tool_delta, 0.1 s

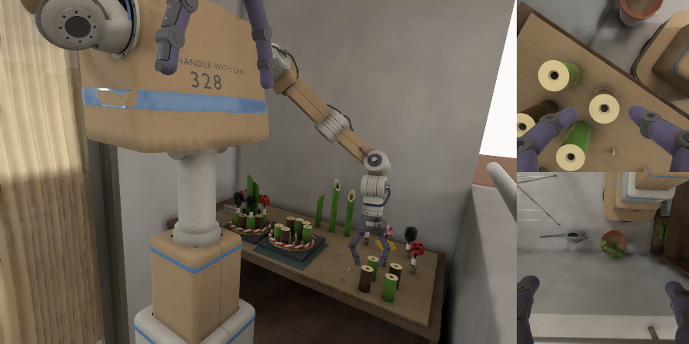R -35 -36 310, 0 100 0, 59 0 81, 126, tips 0 -74 146, 0 74 147. L 367 451 783, 0 98 -18, -100 0 -2, 52, tips 0 35 146, 0 -34 146. Base. Camera 560, 1 23 97, 100 -5 0

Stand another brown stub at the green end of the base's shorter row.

R500500500 L499500506500500500494t500496500i500505500 B500500500
